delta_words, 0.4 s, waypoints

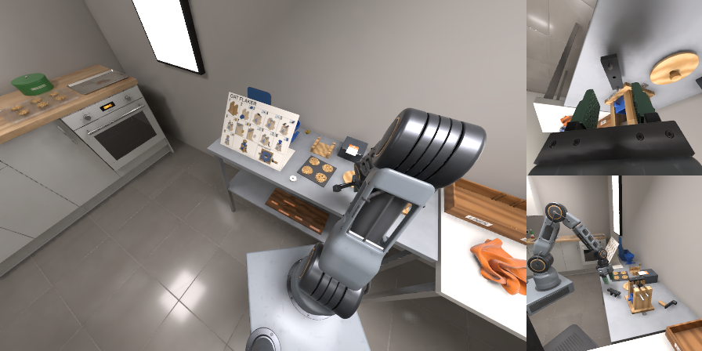R 411 623 383, 34 94 6, -16 0 99, 52. Base. Head -7 52. Camera 738, 0 79 62, 100 0 0

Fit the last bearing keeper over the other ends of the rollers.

R right 24 down 65 away 2 ccw 2 B500500500
